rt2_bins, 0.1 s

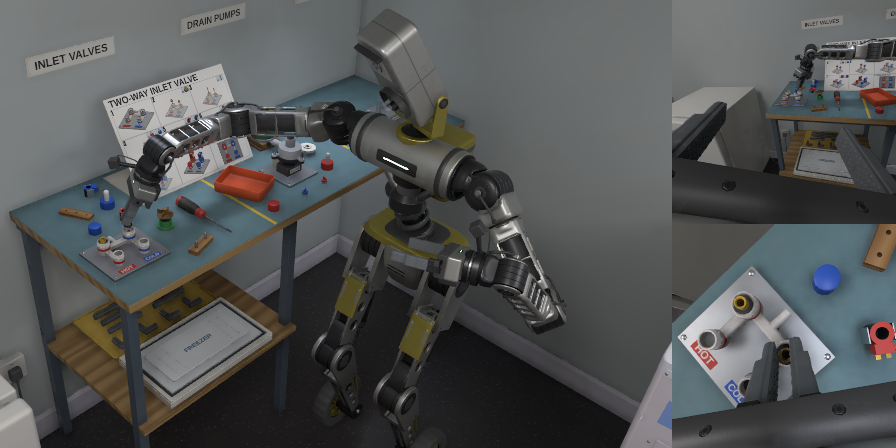R 535 -506 77, 38 -22 -90, -50 -86 0, 13. L 388 229 304, 28 -96 -7, -91 -25 -34, 110. Base. Camera 1414 821 1154, -66 -50 -57, -65 76 8

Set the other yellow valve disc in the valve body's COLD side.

0 128 128 127 128 128 128 248 128 128 128 128 128 128 0 128 128 128
